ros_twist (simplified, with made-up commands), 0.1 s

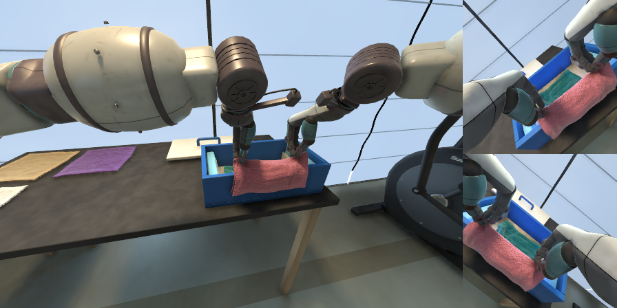R 659 -310 172, -1 -1 -100, 99 13 -1, 0, tips 21 57 149, 32 66 153, 6 68 153. L 664 -129 173, -1 0 -100, -98 19 1, 0, tips 22 -51 152, 29 -72 154, 6 -69 152. Base. Head -11 29. Camera 276 -18 403, 86 -17 -48, -20 -98 0

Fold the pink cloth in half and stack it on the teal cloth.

right_twist: {linear: {x: 0.058, y: -0.001, z: -0.021}, angular: {x: 0.00, y: 0.00, z: 0.00}}
right_gripper: {position: 0.000}
right_thumb: {thumb_x: 0.000, thumb_y: 0.000, thumb_z: 0.000}
right_index: {index_x: 0.000, index_y: 0.000, index_z: 0.000}
right_middle: {middle_x: 0.000, middle_y: 0.000, middle_z: 0.000}
left_twist: {linear: {x: 0.063, y: -0.010, z: -0.030}, angular: {x: 0.01, y: -0.08, z: -0.06}}
left_gripper: {position: 0.000}
left_thumb: {thumb_x: 0.000, thumb_y: 0.000, thumb_z: 0.000}
left_index: {index_x: 0.000, index_y: 0.000, index_z: 0.000}
left_middle: {middle_x: 0.000, middle_y: 0.000, middle_z: 0.000}
cmd_vel: {linear: {x: 0.000, y: 0.000}, angular: {z: 0.00}}
head: {pan: 0.00, tilt: 0.00}
